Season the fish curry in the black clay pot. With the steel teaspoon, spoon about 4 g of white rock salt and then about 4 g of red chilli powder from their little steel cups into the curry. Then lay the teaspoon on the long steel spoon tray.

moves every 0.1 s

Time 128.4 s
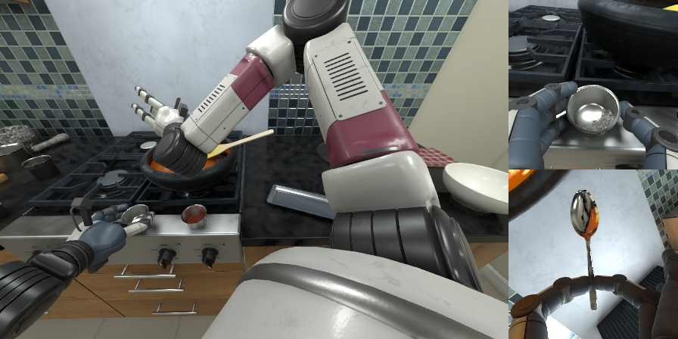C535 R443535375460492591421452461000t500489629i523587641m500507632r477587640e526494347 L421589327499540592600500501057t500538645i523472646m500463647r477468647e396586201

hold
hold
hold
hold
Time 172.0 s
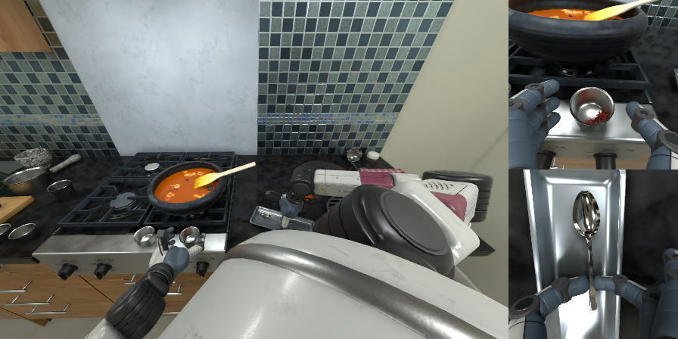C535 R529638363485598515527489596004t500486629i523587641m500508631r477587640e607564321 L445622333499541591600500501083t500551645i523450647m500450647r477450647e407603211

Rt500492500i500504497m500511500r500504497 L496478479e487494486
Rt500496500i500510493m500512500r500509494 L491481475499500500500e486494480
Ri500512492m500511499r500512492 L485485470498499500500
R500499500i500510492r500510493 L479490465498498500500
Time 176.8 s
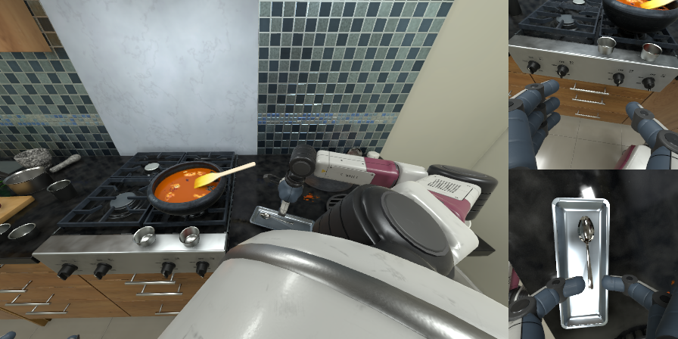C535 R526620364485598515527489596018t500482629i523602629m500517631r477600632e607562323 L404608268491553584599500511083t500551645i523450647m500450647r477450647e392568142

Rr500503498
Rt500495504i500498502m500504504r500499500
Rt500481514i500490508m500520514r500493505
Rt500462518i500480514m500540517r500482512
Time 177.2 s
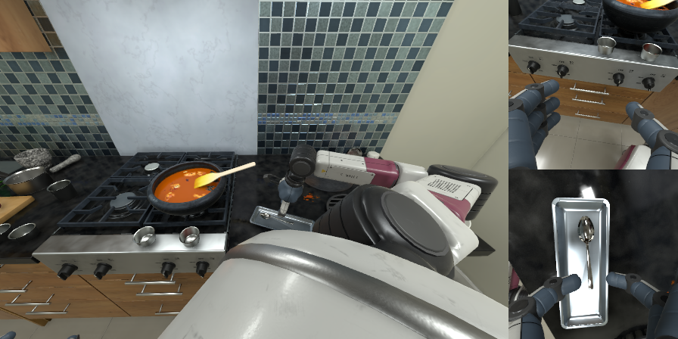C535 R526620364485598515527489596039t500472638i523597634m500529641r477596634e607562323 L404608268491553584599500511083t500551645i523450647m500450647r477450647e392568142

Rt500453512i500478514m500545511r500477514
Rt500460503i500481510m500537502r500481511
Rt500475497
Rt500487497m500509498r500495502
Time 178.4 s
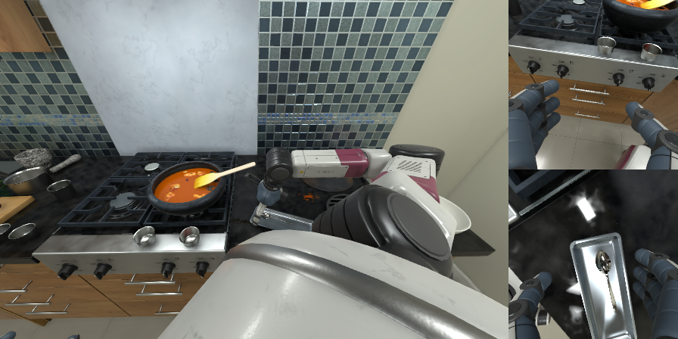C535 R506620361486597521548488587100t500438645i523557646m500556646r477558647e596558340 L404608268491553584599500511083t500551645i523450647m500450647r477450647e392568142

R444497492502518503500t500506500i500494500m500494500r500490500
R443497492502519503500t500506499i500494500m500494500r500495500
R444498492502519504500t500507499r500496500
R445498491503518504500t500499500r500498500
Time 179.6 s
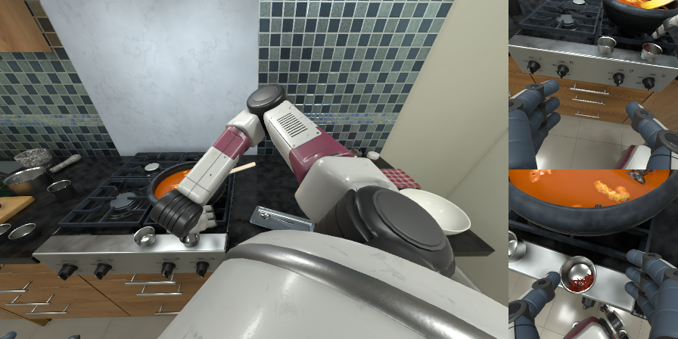C535 R451614338480582554592497538082t500449645i523549646m500549647r477548647e510531363 L404609268491553584599500511083t500551645i523450647m500450647r477450647e392568142

R486495480508505507500 L500500500
R491497487504504505500
R496498494
hold
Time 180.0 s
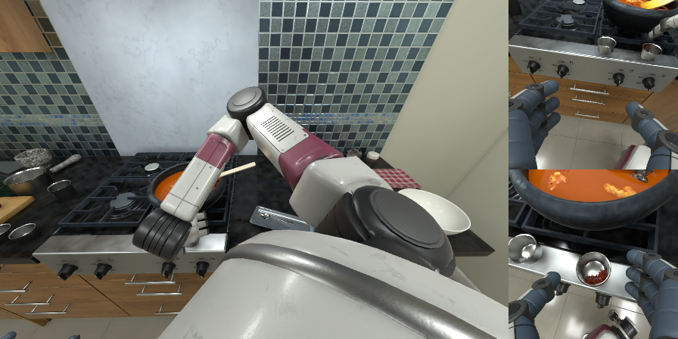C535 R448612333478577560594500534082t500449645i523549646m500549647r477549647e498532359 L404609268491553584599500511083t500551645i523450647m500450647r477450647e392568142

hold
R500501500501500500500
hold
hold
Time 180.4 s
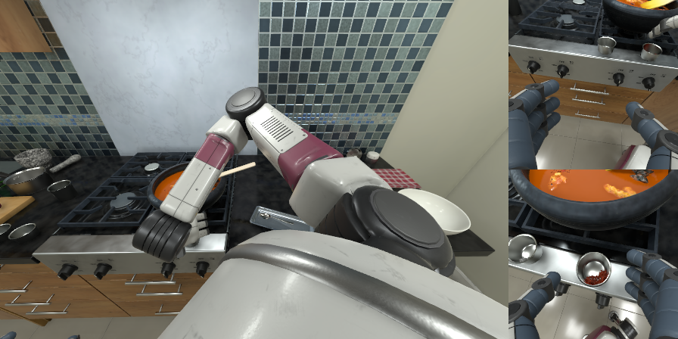C535 R448612333478577560594500534082t500449645i523549646m500549647r477549647e498532359 L404609268491553584599500511083t500551645i523450647m500450647r477450647e392568142

hold
hold
hold
hold
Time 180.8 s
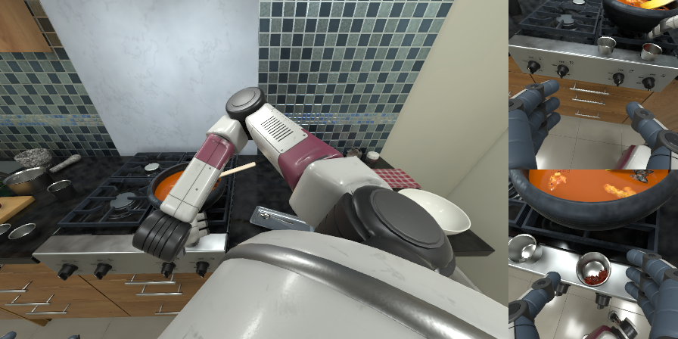C535 R448612333478577560594500534082t500449645i523549646m500549647r477549647e498532359 L404609268491553584599500511083t500551645i523450647m500450647r477450647e392568142

hold
hold
hold
hold
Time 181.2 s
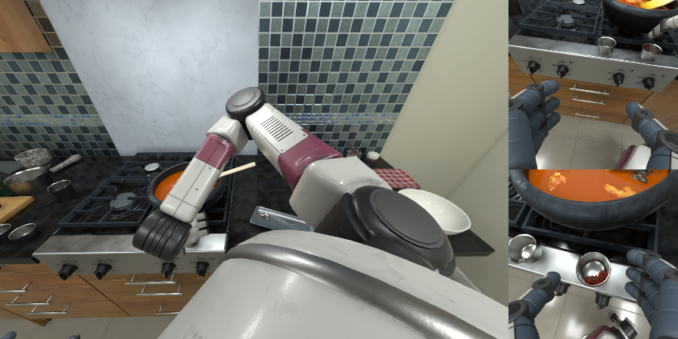C535 R448612333478577560594500534082t500449645i523549646m500549647r477549647e498532359 L404609268491553584599500511083t500551645i523450647m500450647r477450647e392568142

hold
hold
hold
hold
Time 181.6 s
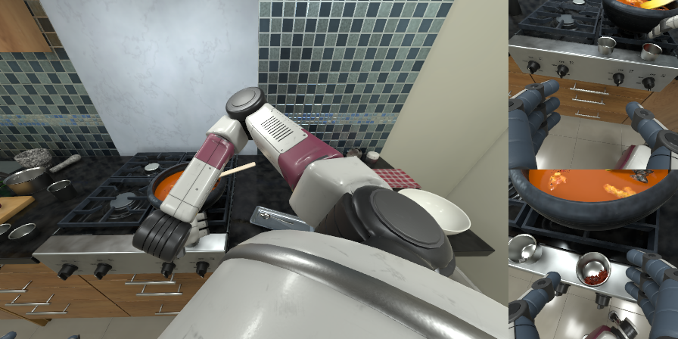C535 R448612333478577560594500534082t500449645i523549646m500549647r477549647e498532359 L404609268491553584599500511083t500551645i523450647m500450647r477450647e392568142

hold
hold
R500500501
R499503502
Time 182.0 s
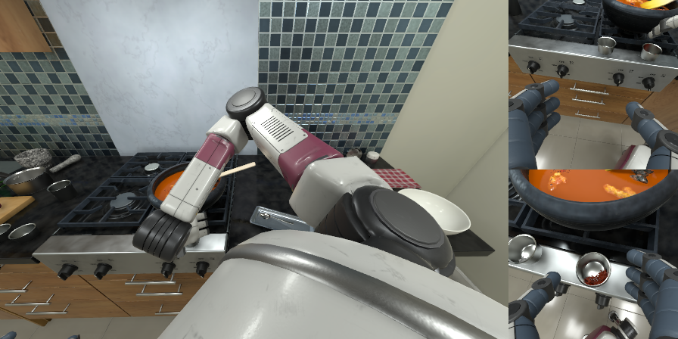C535 R448612334478577560594500534082t500449645i523549646m500549647r477549647e498532359 L404609268491553584599500511083t500551645i523450647m500450647r477450647e392568142

R498507504
R497513508
R496518510
R496520510e501513502
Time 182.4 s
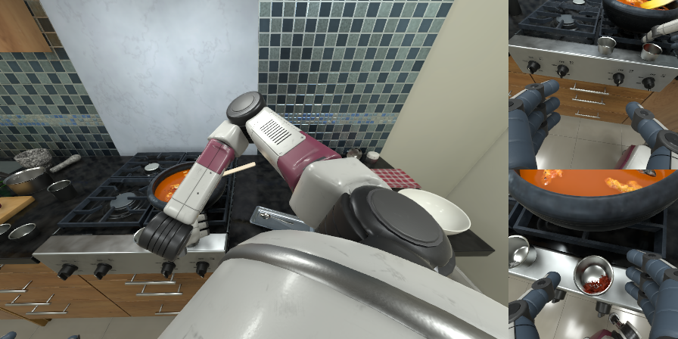C535 R446619337478577560594500534082t500449645i523549646m500549647r477549647e498535360 L404609268491553584599500511083t500551645i523450647m500450647r477450647e392568142

R497520507e501515502
R498518504
R500516501
R500514500
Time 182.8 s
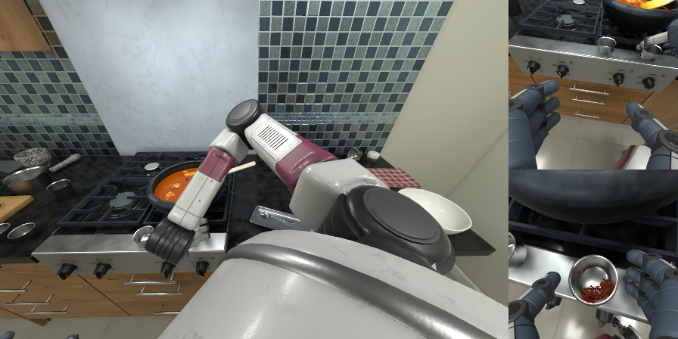C535 R446625339478577561594500534082t500449645i523549646m500549647r477549647e498540360 L404608268491553584599500511083t500551645i523450647m500450647r477450647e392567142

R501513500
R500509500
R500505500
R500503500
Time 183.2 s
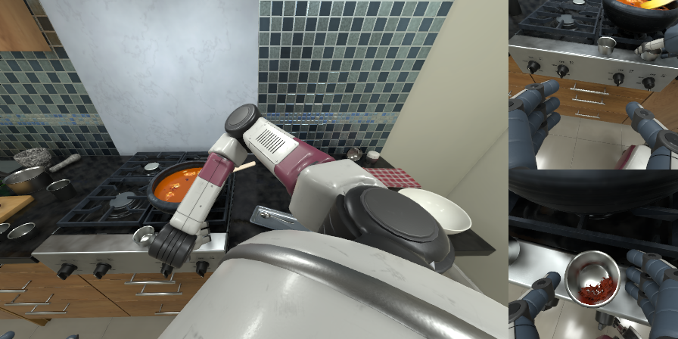C535 R446629339478577560594500534082t500449645i523549646m500549647r477549647e497542359 L404608268491553584599500511083t500551645i523450647m500450647r477450647e392567142

hold
hold
hold
hold
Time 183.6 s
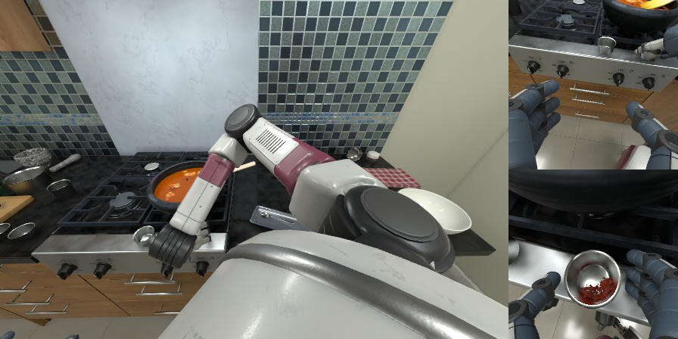C535 R446629339478577560594500534082t500449645i523549646m500549647r477549647e496542359 L404608268491553584599500511083t500551645i523450647m500450647r477450647e392567142

Rt500508500i500492500m500492500r500493500
Rt500513500i500487500m500488500r500488500
Ri500487500m500488500r500488500
Rt500508500i500495500m500495500r500489500
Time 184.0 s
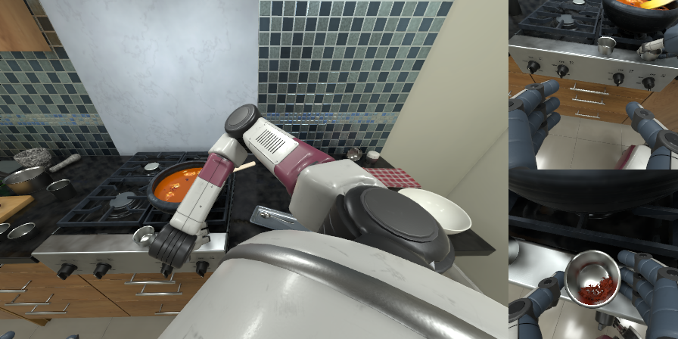C535 R446629339478577560594500534063t500458645i523539646m500539647r477540647e496542359 L404608268491553584599500511083t500551645i523450647m500450647r477450647e392567142

Ri500495500m500495500r500495500
Rt500504500m500495500r500496500
Rt500507499i500496500
Rt500516497i500493499m500492499r500493499
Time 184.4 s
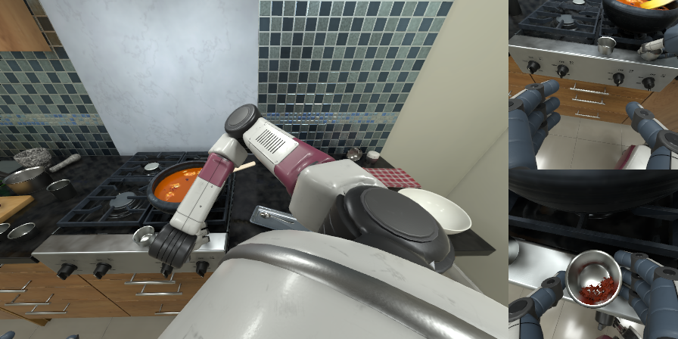C535 R446629339478577560594500534057t500462645i523534646m500537647r477534647e496542359 L404608268491553584599500511083t500551645i523450647m500450647r477450647e392567142

Rt500523495i500490499m500488498r500489498
Rt500519496i500491499r500492499
Ri500489498m500485497r500492498
Rt500514497i500491498m500488498r500494499
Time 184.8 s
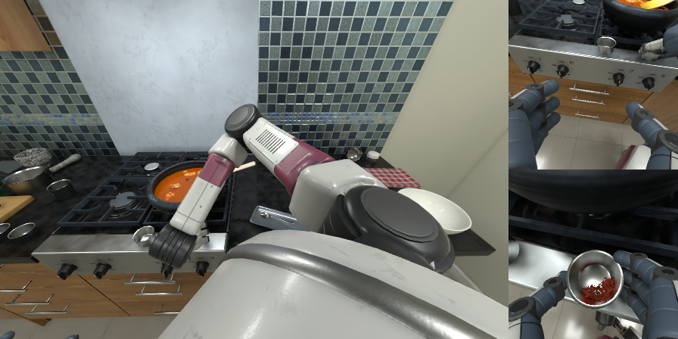C535 R446629339478577560594500534055t500464644i523533646m500537647r477531646e496542359 L404608268491553584599500511083t500551645i523450647m500450647r477450647e392567142

Rt500512498i500493499m500490499r500495499
Rt500511499m500491499r500496500
Rt500510499i500495500m500490499r500497500
hold
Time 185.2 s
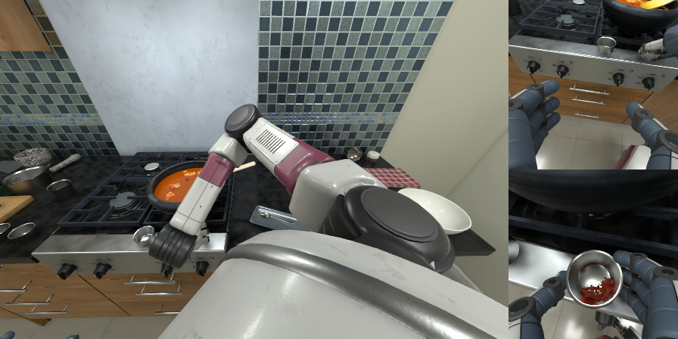C535 R446629339478577560594500534056t500463645i523533647m500537647r477531646e496542359 L404608268491553584599500511083t500551645i523450647m500450647r477450647e392567142

hold
Rt500509499m500491499r500498500
hold
Ri500496499
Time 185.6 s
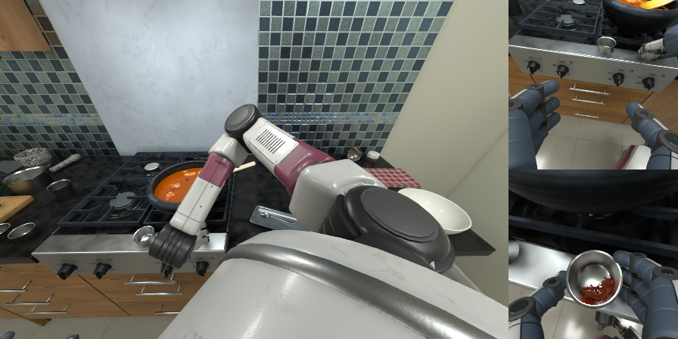C535 R446629339478577560594500534056t500463645i523533647m500537647r477531647e496542359 L404608268491553584599500511083t500551645i523450647m500450647r477450647e392567142

hold
hold
R500498500
R500495499
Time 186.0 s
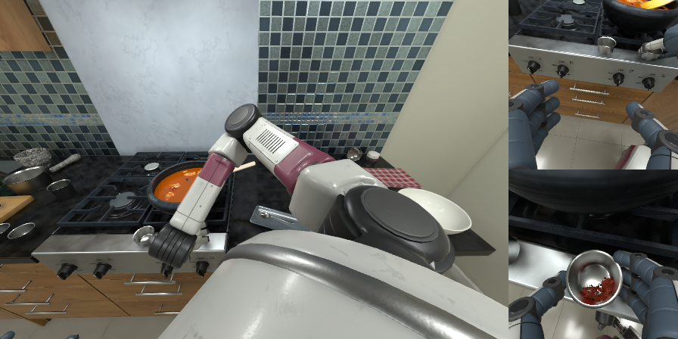C535 R446628338478577560594500534056t500463645i523533646m500537647r477531647e497542359 L404608268491553584599500511083t500551645i523450647m500450647r477450647e392567142

R500490497
R500483496
R500477495
R500476494
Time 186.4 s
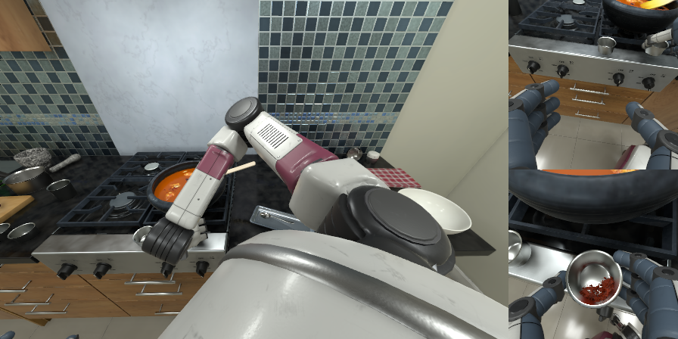C535 R446622337478577560594500534056t500463645i523533646m500537647r477531647e497538359 L404608268491553584599500511083t500551645i523450647m500450647r477450647e392567142

R500479494
R500485496
R500492498
R500497499
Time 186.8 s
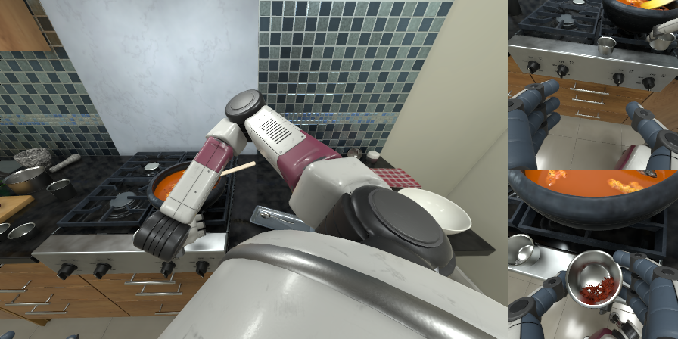C535 R446615335478577560594500534056t500463645i523533646m500537647r477531647e497534359 L404608268491553584599500511083t500551645i523450647m500450647r477450647e392567142

hold
hold
hold
hold
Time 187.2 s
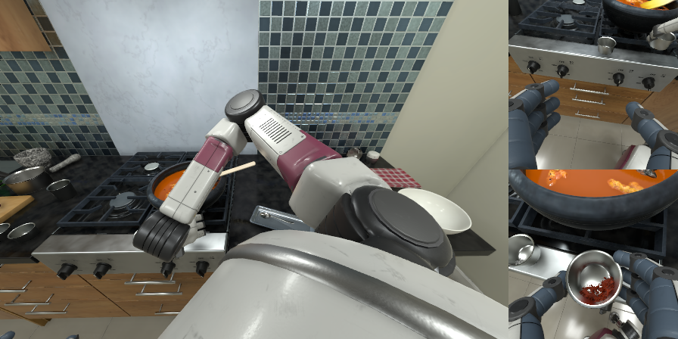C535 R446615335478577560594500534056t500463645i523533646m500537647r477531647e497534359 L404608268491553584599500511083t500551645i523450647m500450647r477450647e392567142

hold
hold
hold
hold
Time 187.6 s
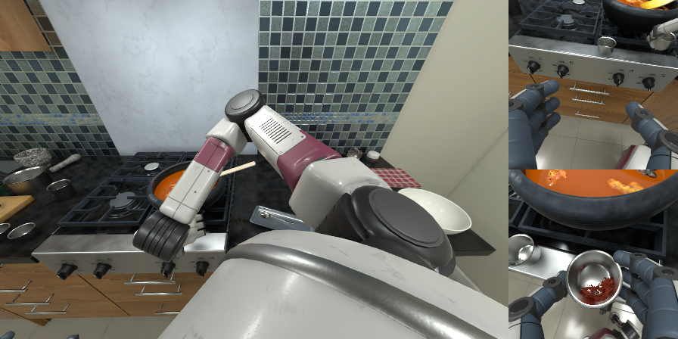C535 R446615335478577560594500534056t500463645i523533646m500537647r477531647e497534359 L404608268491553584599500511083t500551645i523450647m500450647r477450647e392567142

hold
hold
hold
hold
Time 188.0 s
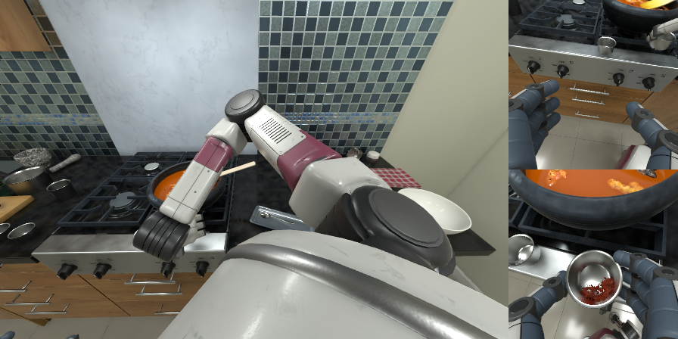C535 R446615335478577560594500534056t500463645i523533646m500537647r477531647e497534359 L404608268491553584599500511083t500551645i523450647m500450647r477450647e392567142

hold
hold
hold
hold
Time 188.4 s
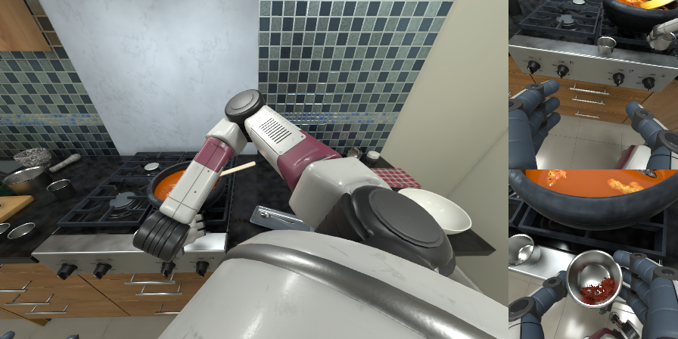C535 R446615335478577560594500534056t500463645i523533646m500537647r477531647e497534359 L404608268491553584599500511083t500551645i523450647m500450647r477450647e392567142

hold
hold
hold
hold
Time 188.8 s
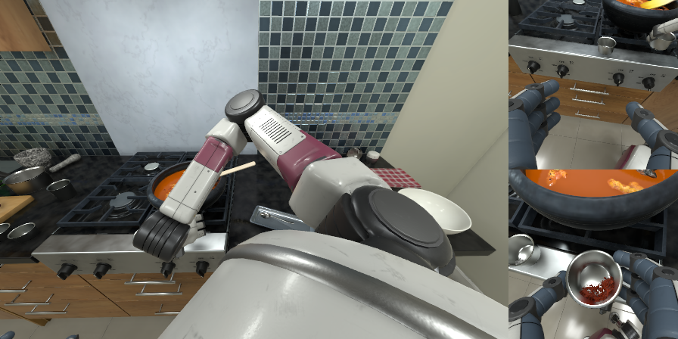C535 R446615335478577560594500534056t500463645i523533646m500537647r477531647e497534359 L404608268491553584599500511083t500551645i523450647m500450647r477450647e392567142

hold
hold
hold
hold
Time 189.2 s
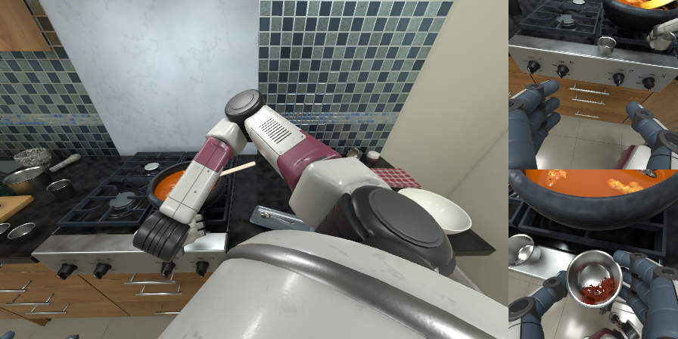C535 R446615335478577560594500534056t500463645i523533646m500537647r477531647e497534359 L404608268491553584599500511083t500551645i523450647m500450647r477450647e392567142

hold
hold
hold
hold
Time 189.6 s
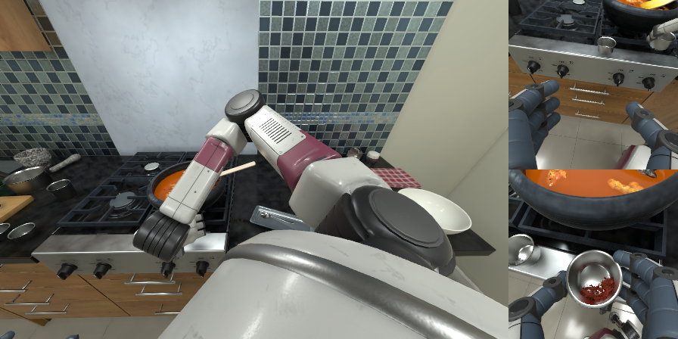C535 R446615335478577560594500534056t500463645i523533646m500537647r477531647e497534359 L404608268491553584599500511083t500551645i523450647m500450647r477450647e392567142

hold
hold
hold
hold
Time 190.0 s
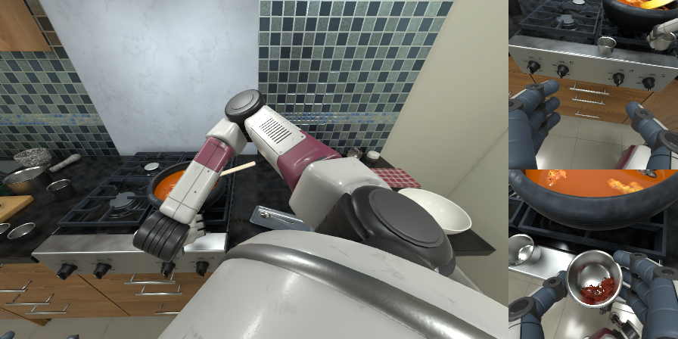C535 R446615335478577560594500534056t500463645i523533646m500537647r477531647e497534359 L404608268491553584599500511083t500551645i523450647m500450647r477450647e392567142

hold
hold
hold
hold
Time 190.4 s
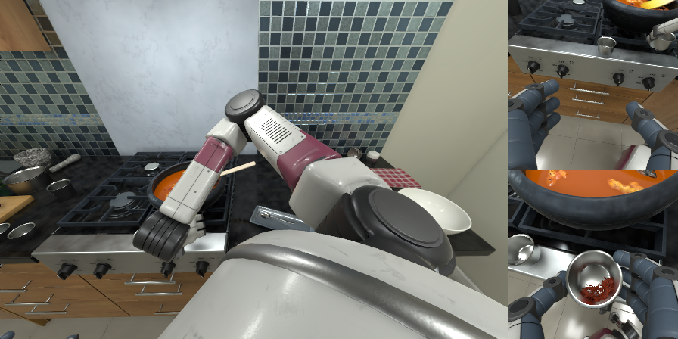C535 R446615335478577560594500534056t500463645i523533646m500537647r477531647e497534359 L404608268491553584599500511083t500551645i523450647m500450647r477450647e392567142

hold
hold
hold
hold
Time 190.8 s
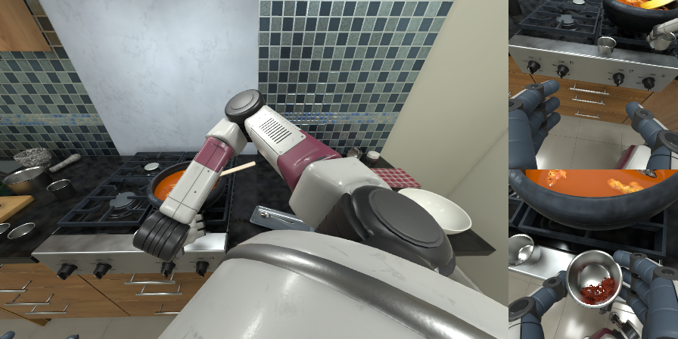C535 R446615335478577560594500534056t500463645i523533646m500537647r477531647e497534359 L404608268491553584599500511083t500551645i523450647m500450647r477450647e392567142

hold
hold
hold
hold
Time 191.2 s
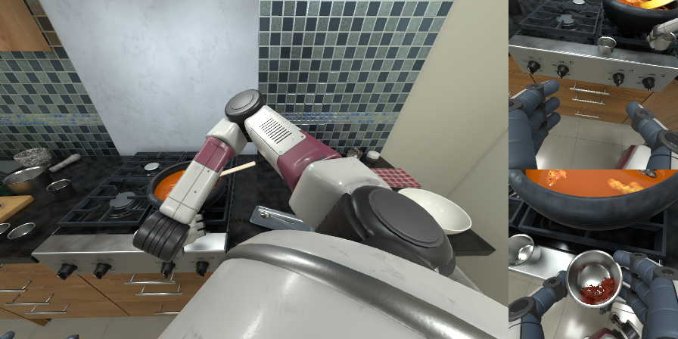C535 R446615335478577560594500534056t500463645i523533646m500537647r477531647e497534359 L404608268491553584599500511083t500551645i523450647m500450647r477450647e392567142

hold
hold
hold
hold
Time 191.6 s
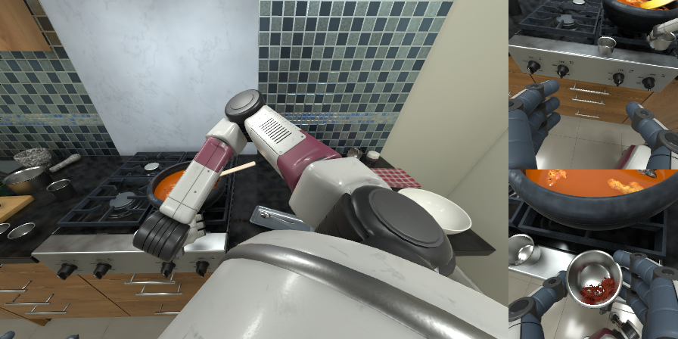C535 R446615335478577560594500534056t500463645i523533646m500537647r477531647e497534359 L404608268491553584599500511083t500551645i523450647m500450647r477450647e392567142

hold
R500493501
R501484502
R502471504
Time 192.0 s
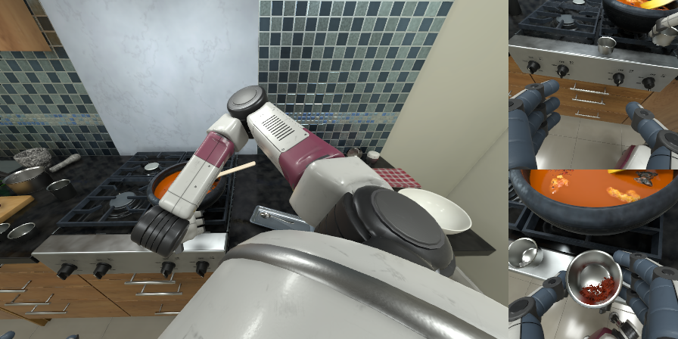C535 R446611336478577560594500534056t500463645i523533646m500537647r477531647e499532359 L404608268491553584599500511083t500551645i523450647m500450647r477450647e392567142

R504460506e520478504
R505452509500501499500e526474505
R506451512e528473503
R508456518500501500500m500492499r500497499e534479504
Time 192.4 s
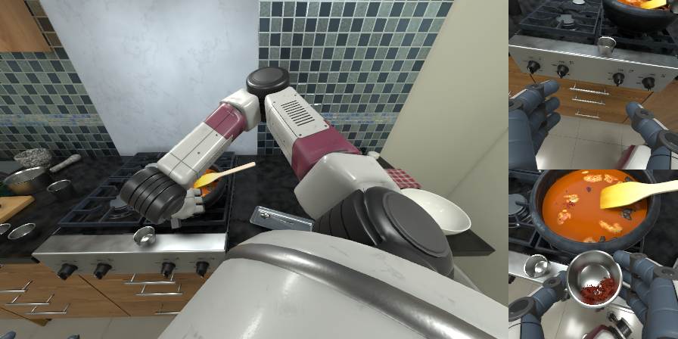C535 R448591340479577560594500533056t500463645i523533646m500537647r477531647e509522361 L404609268491553584599500511083t500551645i523450647m500450647r477450647e392568142

R510463525500501500500
R513473534500501500500
R515482542
R517490548501502500500
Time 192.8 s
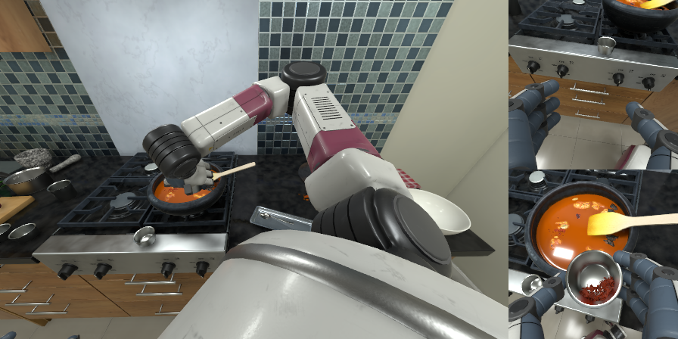C535 R454581356480577560595500532056t500463645i523533646m500537647r477531646e528519364 L404609268491553584599500511083t500551645i523450647m500450647r477450647e392568142

R518494552
R518496553
R518496554500501500500
R519496554500502500500e536518498
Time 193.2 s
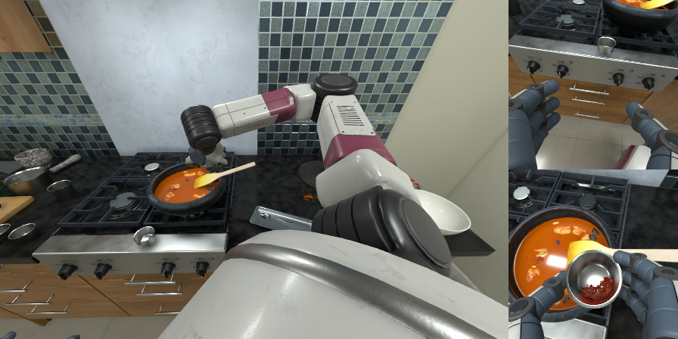C535 R462579379481577560595500530056t500463645i523533646m500537647r477531646e547525364 L404609268491553584599500511083t500551645i523450647m500450647r477450647e392568142

R519496554e531519497
R519497553501501500500
R519496553501501500500
R520498551
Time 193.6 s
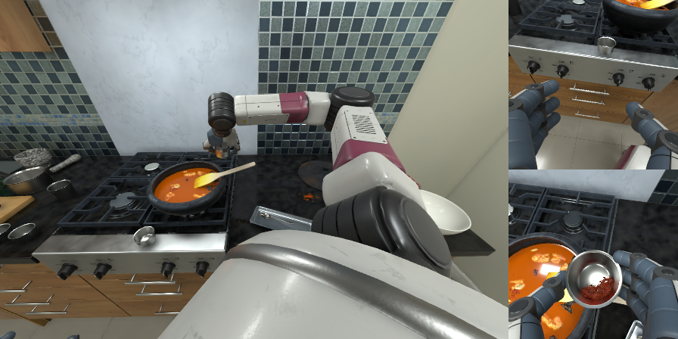C535 R470577401482577561596500529056t500463645i523533646m500537647r477531646e559531363 L404608268491553584599500511083t500551645i523450647m500450647r477450647e392568142

R521501549501502500500
R522504546
R524508542
R527512537501501500500
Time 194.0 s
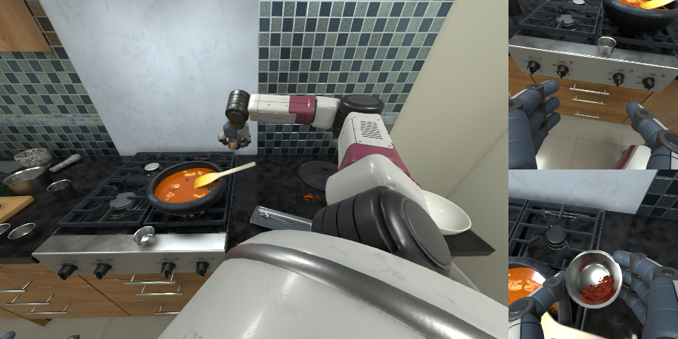C535 R480580421483577561596499527056t500463645i523533646m500537647r477531646e565535361 L404608268491553584599500511083t500551645i523450647m500450647r477450647e392568142

R529516534
R530520530500501501500
R532524526500502501500
R535528522
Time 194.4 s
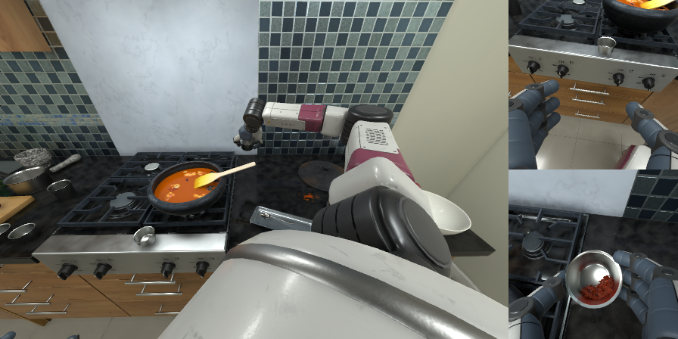C535 R493589433484577561597500525056t500463645i523533646m500537647r477531646e571541359 L404608268491553584599500511083t500551645i523450647m500450647r477450647e392568142

R536530520
R537531520501501500500
R537532519
R537532519500501500500
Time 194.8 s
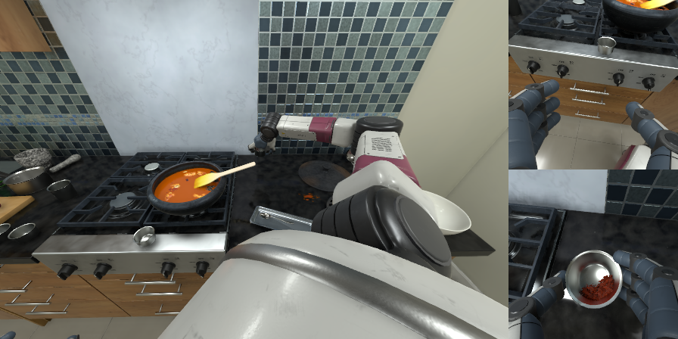C535 R509603442485577562597500524056t500463645i523533646m500537647r477531646e578546355 L404608268491553584599500511083t500551645i523450647m500450647r477450647e392568142

R537531519500501500500
R536531519
R535530518500501500500
R528528514
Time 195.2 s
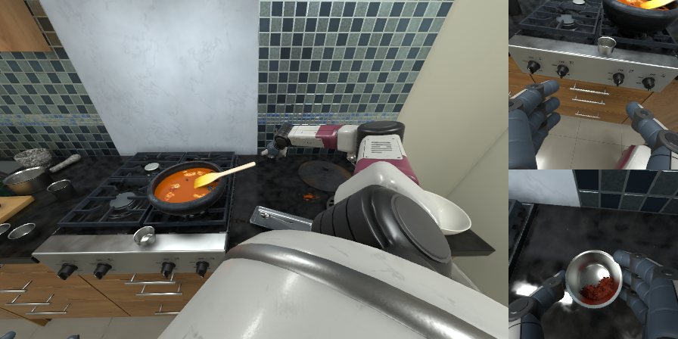C535 R524616450485577562597500523056t500463645i523533646m500537647r477531646e580549354 L404608268491553584599500511083t500551645i523450647m500450647r477450647e392568142

R519524509
R510521505
R503518502
R500517500500501499500
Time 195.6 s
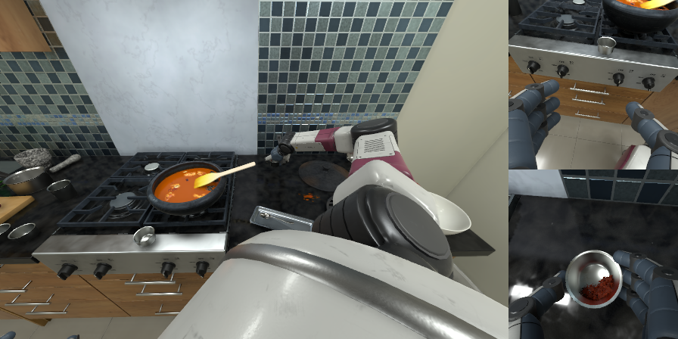C535 R528625452485577562597500523056t500463645i523533646m500537647r477531646e578548355 L404608268491553584599500511083t500551645i523450647m500450647r477450647e392568142

R500516499
R500516500
R500514500
R500510499
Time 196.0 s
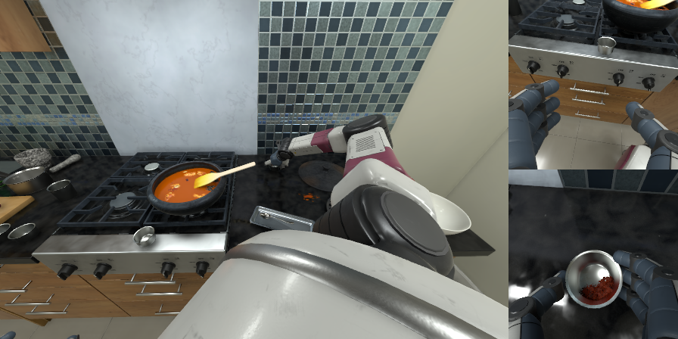C535 R528631452486577562598500522056t500463645i523533646m500537647r477531646e574547357 L404608268491553584599500511083t500551645i523450647m500450647r477450647e392568142

R500506500
hold
hold
hold
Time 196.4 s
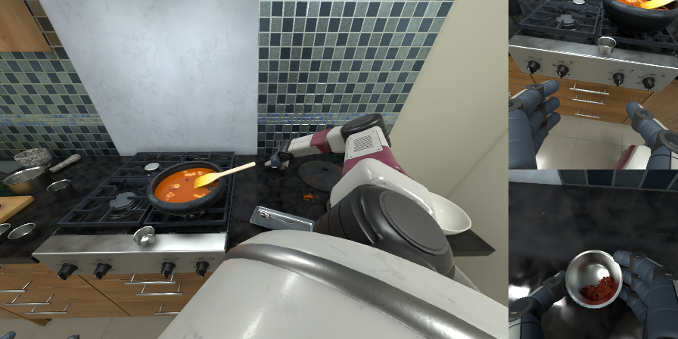C535 R528632452486577562598500522056t500463645i523533646m500537647r477531646e573547358 L404608268491553584599500511083t500551645i523450647m500450647r477450647e392568142

hold
hold
hold
hold
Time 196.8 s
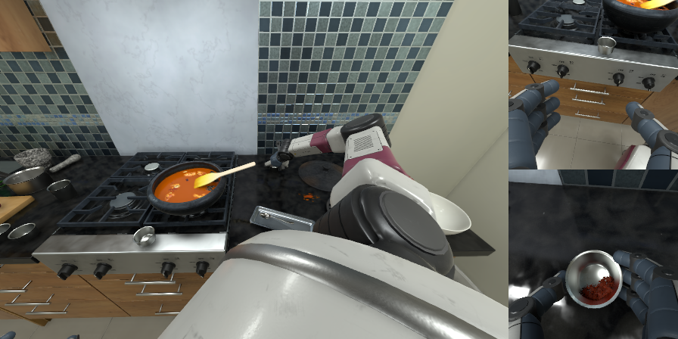C535 R528632452486577562598500522056t500463645i523533646m500537647r477531646e573547358 L404608268491553584599500511083t500551645i523450647m500450647r477450647e392568142

hold
hold
hold
hold
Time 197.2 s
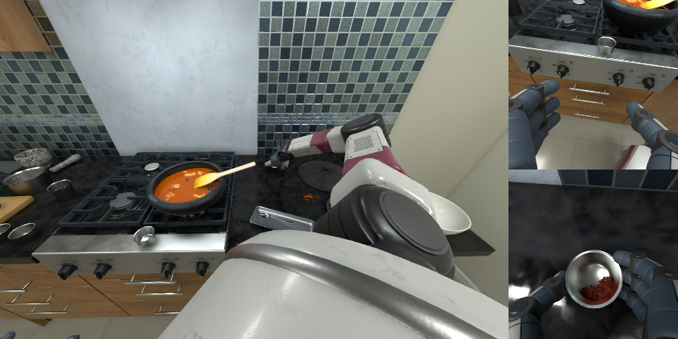C535 R528632452486577562598500522056t500463645i523533646m500537647r477531646e573547358 L404608268491553584599500511083t500551645i523450647m500450647r477450647e392568142

hold
hold
hold
hold
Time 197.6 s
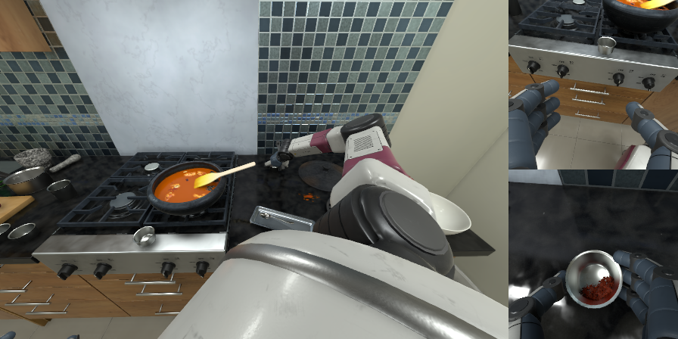C535 R528632452486577562598500522056t500463645i523533646m500537647r477531646e573547358 L404608268491553584599500511083t500551645i523450647m500450647r477450647e392568142

hold
hold
hold
hold
